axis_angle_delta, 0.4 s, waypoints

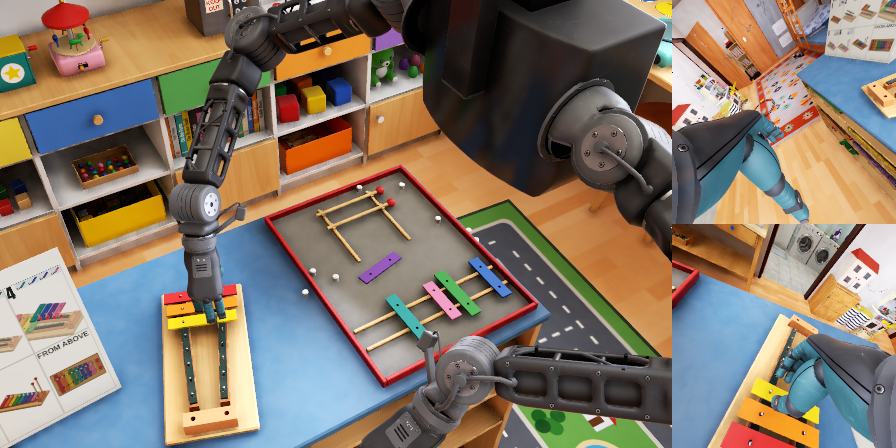R 480 -193 83, -8 -13 -99, 41 90 -15, 26, tips 15 26 124, 24 67 125, 7 68 126, -10 40 65. L 430 318 239, 0 0 -100, -100 0 0, 96, tips 15 12 123, 21 -106 124, 4 -106 125, -13 -107 122. Camera 716 664 1171, -36 -61 -71, -86 50 1

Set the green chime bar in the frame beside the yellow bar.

right position: -14.6 5.3 -0.5; rotation: 0.09 -0.14 -0.99 20.1; gripper: 2.6; thumb: 0.0 0.0 0.0; index: 0.0 0.0 0.0; middle: 0.0 0.0 0.0; ring: 0.0 0.0 0.0
left position: -0.1 0.0 0.0; rotation: 0.79 0.61 -0.01 0.1
